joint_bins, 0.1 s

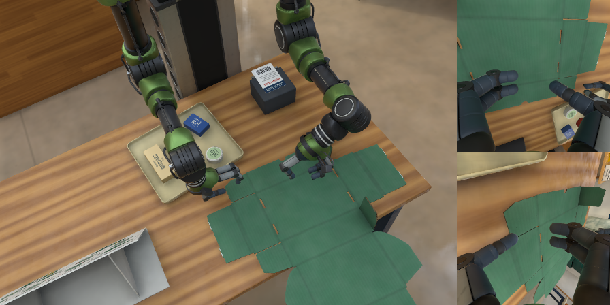R joints 4 -13 108 2 -94 -89, 387 -146 55, 7 67 -74, 7 74 67, 46, tips 0 -32 130, 12 31 131, -12 31 131. L joints -9 5 96 56 -93 91, 491 25 112, 7 -29 -96, -22 -94 26, 45, tips 0 32 130, 12 -30 131, -12 -30 131. Torso joints 690. Base. Camera 940 -318 1141, -51 17 -84, 46 88 -10

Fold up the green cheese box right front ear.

128 128 128 128 128 128 92 128 128 128 128 128 128 128 128 128 128 129 115 129 134 122 91 128 128 128 128 128 128 128 128 128 128 128 128 128
